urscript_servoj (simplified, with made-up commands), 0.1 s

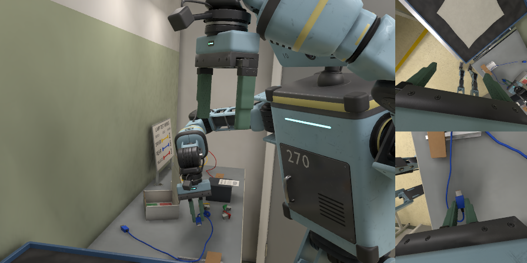R joints 84 68 -94 126 -99 71 -9, 315 -266 73, -13 18 -98, 91 -37 -19, 17. L joints 131 29 -83 65 -77 116 -140, 538 234 485, 0 0 -100, 0 -100 0, 110. Torso joints 480. Base. Camera 792 676 542, -43 -89 -16, -90 43 5
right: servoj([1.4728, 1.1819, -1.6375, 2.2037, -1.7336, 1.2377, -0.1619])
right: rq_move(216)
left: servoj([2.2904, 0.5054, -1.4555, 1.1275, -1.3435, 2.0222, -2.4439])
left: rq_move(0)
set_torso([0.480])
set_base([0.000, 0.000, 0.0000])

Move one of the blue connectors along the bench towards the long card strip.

right: servoj([1.4400, 1.2156, -1.6408, 2.2438, -1.7288, 1.1806, -0.4672])
right: rq_move(255)
set_base([0.000, 0.000, 0.0002])
